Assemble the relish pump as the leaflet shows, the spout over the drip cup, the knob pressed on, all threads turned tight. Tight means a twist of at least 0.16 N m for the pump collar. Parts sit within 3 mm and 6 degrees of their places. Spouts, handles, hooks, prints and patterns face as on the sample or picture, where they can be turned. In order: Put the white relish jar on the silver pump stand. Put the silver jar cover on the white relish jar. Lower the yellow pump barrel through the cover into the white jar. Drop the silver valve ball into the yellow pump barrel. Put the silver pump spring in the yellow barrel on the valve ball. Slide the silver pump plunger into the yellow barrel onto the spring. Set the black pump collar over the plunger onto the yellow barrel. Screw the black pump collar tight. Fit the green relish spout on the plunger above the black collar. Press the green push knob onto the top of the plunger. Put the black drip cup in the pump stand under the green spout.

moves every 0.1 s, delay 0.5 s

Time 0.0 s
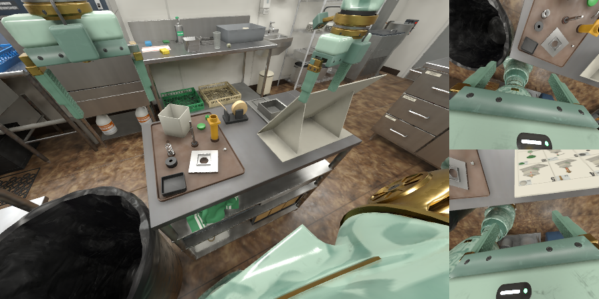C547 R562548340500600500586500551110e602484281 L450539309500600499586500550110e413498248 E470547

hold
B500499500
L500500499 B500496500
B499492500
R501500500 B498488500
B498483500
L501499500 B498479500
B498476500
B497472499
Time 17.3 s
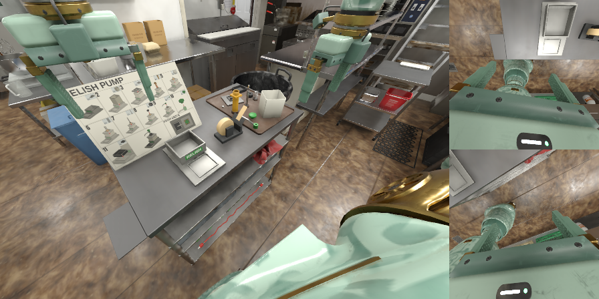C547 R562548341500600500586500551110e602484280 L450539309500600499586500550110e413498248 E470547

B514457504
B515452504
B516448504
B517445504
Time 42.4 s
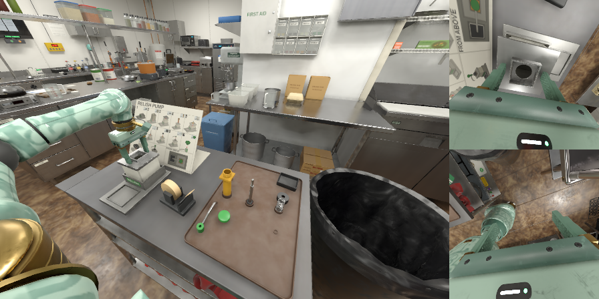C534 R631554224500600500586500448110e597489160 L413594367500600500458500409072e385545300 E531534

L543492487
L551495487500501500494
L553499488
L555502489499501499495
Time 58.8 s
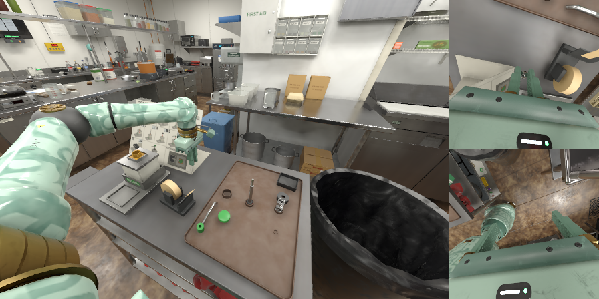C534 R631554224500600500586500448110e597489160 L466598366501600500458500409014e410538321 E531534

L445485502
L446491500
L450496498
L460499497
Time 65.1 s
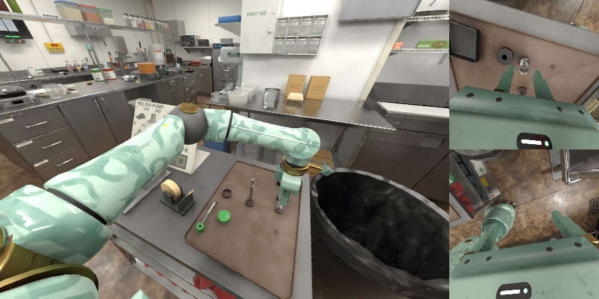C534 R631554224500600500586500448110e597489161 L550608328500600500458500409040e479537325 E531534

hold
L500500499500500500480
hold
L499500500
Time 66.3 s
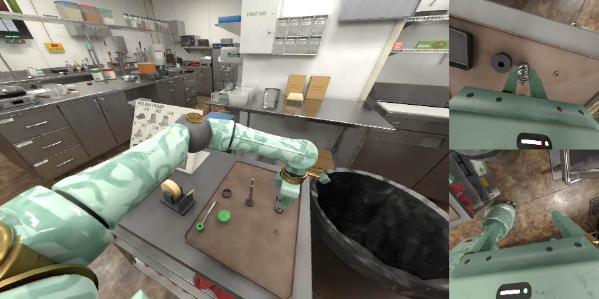C534 R631554224500600500586500448110e597489161 L552616328500600499458499409023e481543324 E531534

L491476497
L482475495
L470471494
L461467495
L454467497
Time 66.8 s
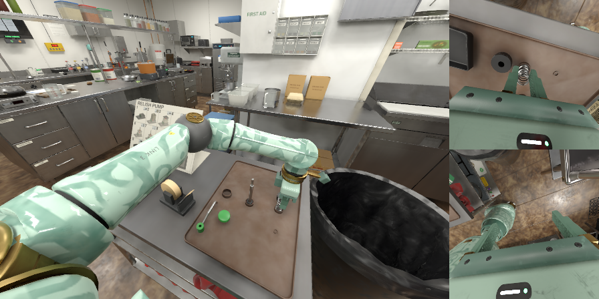C534 R631554224500600500586500448110e597489160 L551614328500600499458499409023e481541324 E531534

L451469499500500501500
L449471502
L447474505
L446478508
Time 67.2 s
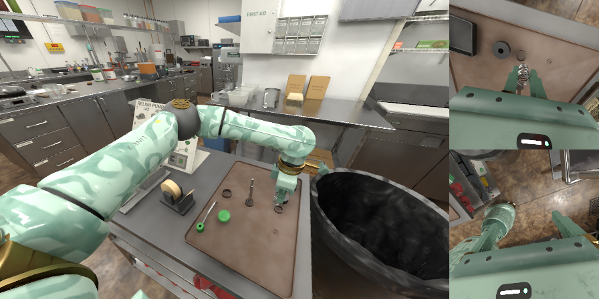C534 R631554224500600500586500448110e597489160 L542603326501600500458501409023e469532328 E531534

L445480511
L445483514e447495489
L445486516
L445488517
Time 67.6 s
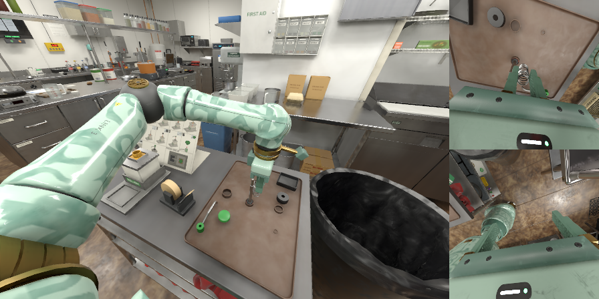C534 R631554224500600500586500448110e597489161 L525591326501600501458501409023e453525329 E531534

L445490519
L444492521
L444494522
L445495522
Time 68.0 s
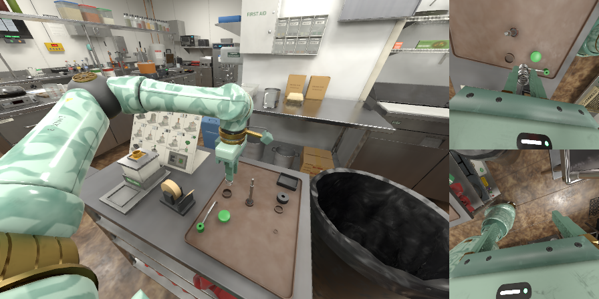C534 R631554224500600500586500448110e597489160 L503583331501600500458501409023e430523326 E531534

L446496523
L446497524
L445497524
L446497524
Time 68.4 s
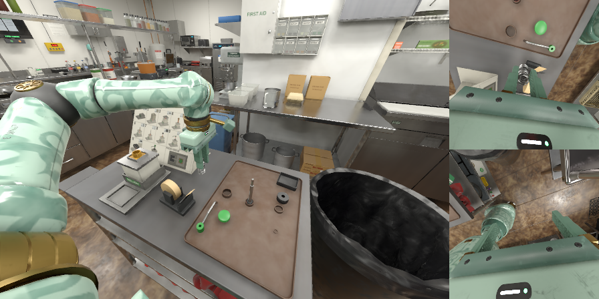C534 R631554224500600500586500448110e597489160 L480578338501600500458500409023e410526319 E531534

L446498524
L445498524
L446498523
L447499522
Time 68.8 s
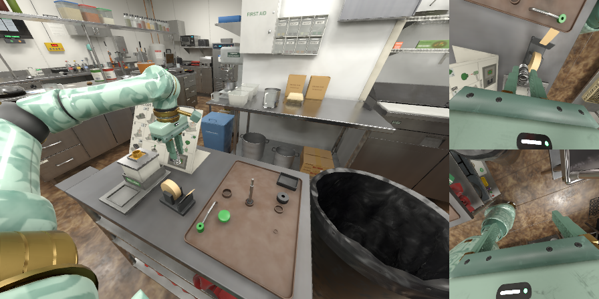C534 R631554224500600500586500448110e597489160 L458576348501600500458500409023e396534311 E531534

L450500520
L460502516501500501500
L473503510
L486502505
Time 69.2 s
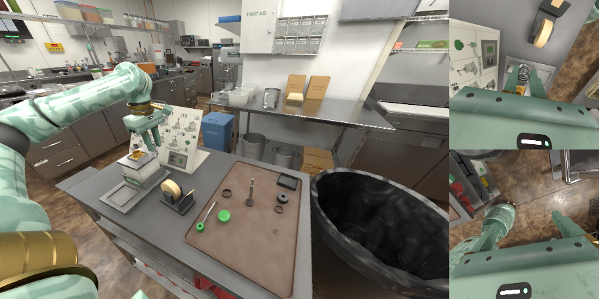C534 R631554224500600500586500448110e597489160 L436575358501600500458500409023e390539305 E531534

hold
L499500500
hold
hold
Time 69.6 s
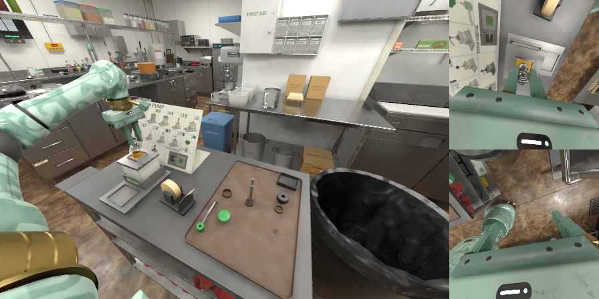C534 R631554224500600500586500448110e597489160 L416575366501600500458500409023e387541302 E531534

hold
L501499500
L502499499
L503500498
L504503498
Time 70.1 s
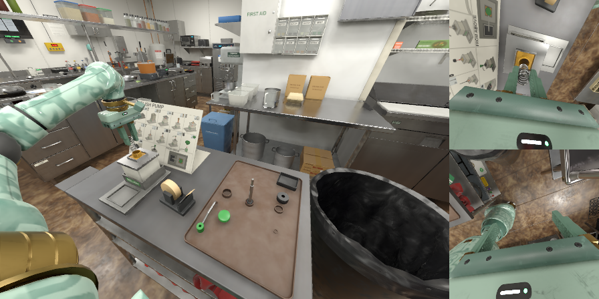C534 R631554224500600500586500448110e597489160 L413576367500600500458500409023e387541302 E531534

L503504498
L502504499
L500504500
L500504500
L500504499
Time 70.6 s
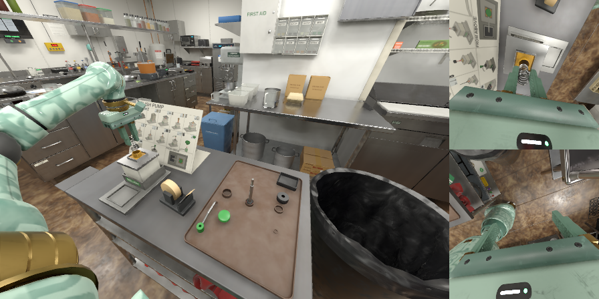C534 R631554224500600500586500448110e597489160 L414576367500600500458500409023e387541302 E531534

L500504499
L500504500
L500502500
hold
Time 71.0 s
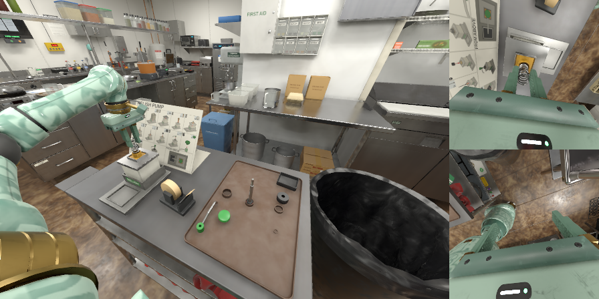C534 R631554224500600500586500448110e597489160 L414578366500600500458500409023e387542302 E531534

hold
L500507500
L500514500
L499516499
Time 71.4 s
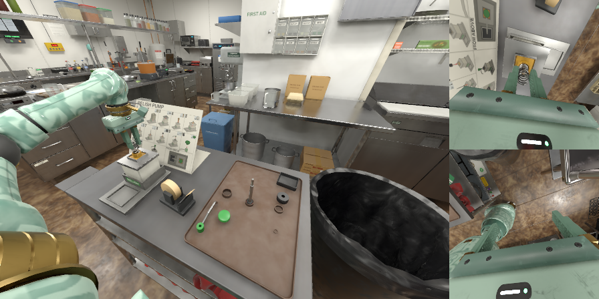C534 R631554224500600500586500448110e597489160 L414580366500600500458500409023e387542301 E531534

L499513499
L500508500
hold
hold
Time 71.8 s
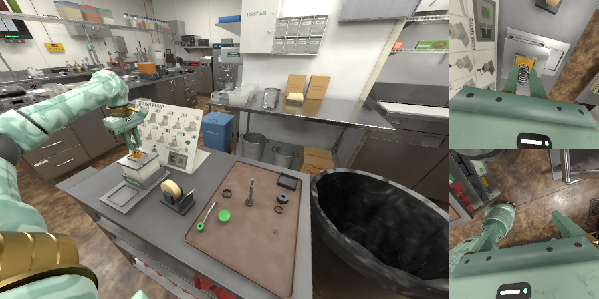C534 R631554224500600500586500448110e597489161 L414583366500600500458500409023e386543301 E531534

hold
L499499499500500500511
hold
hold
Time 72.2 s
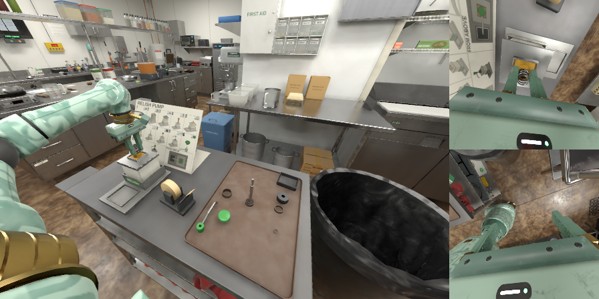C534 R631554224500600500586500448110e597489161 L414587366500600500458500409023e386544301 E531534

hold
L501496500
L501489499
L507488498
L518495495
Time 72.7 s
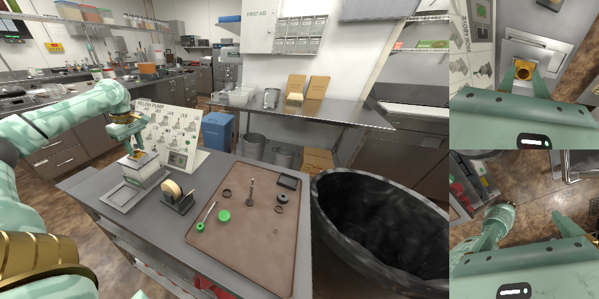C534 R631554224500600500586500448110e597489160 L414587366500600500458500409034e386544300 E531534

L531501493
L542505490
L549506487
L552506485
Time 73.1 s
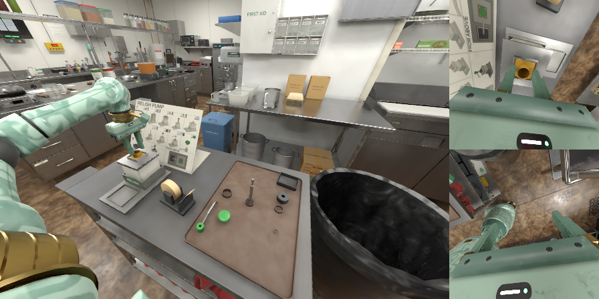C534 R631554224500600500586500448110e597489160 L414585366500600500458500409034e386543301 E531534

L553505485
L553504485
L553504484499500499497e521489520
L553503484e524488520
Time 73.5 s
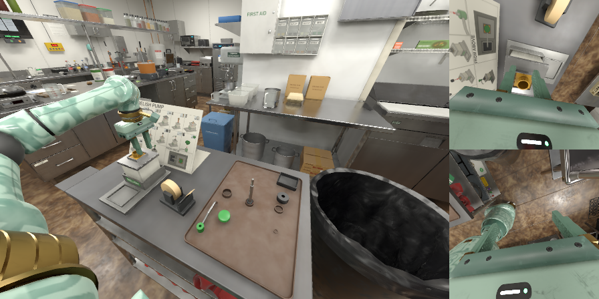C534 R631554224500600500586500448110e597489160 L426585364500600500458500409034e388542303 E531534

L553502484e528488521
L553502484e530488520
L552501484
L552500483
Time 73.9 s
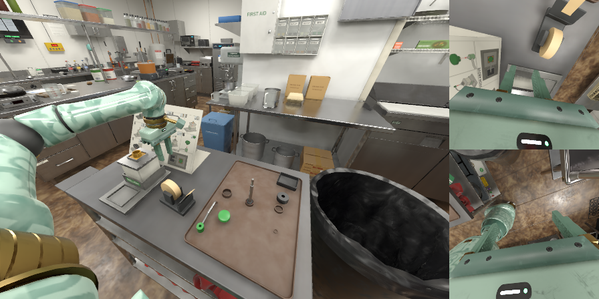C534 R631554224500600500586500448110e597489161 L448587358499600501458500409034e394539310 E531534

L553500483
L553499484
L552499484
L552499484
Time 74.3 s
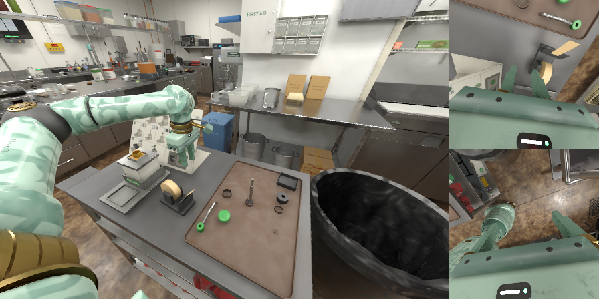C534 R631554224500600500586500448110e597489160 L473589350500600500458500409031e409533320 E531534

L552500485
L551500486
L544500489
L533500492e531494499
